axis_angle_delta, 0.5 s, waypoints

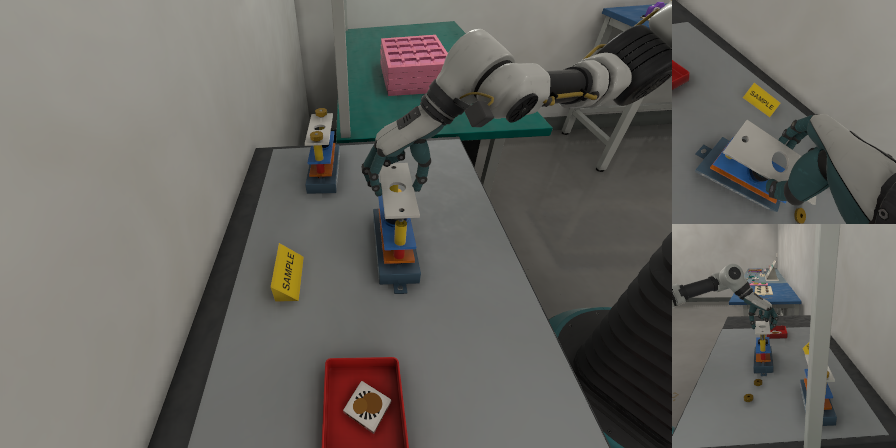R 534 -481 160, 0 0 -100, 80 -60 0, 51, tips 15 14 124, 23 80 125, 6 80 125, -10 43 56, -22 42 51. Base. Camera 899 -117 538, -40 -63 -67, -81 59 -7

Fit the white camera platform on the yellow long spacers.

position: 0.0 0.0 -0.9; rotation: 0.26 0.52 0.81 0.1; gripper: 3.6; thumb: 0.1 1.5 -0.2; index: -0.1 -0.8 -0.1; middle: 0.0 -0.7 -0.2; ring: 0.0 -0.1 0.0; little: 0.1 -0.1 0.0
base: 0.0 0.0 0.0
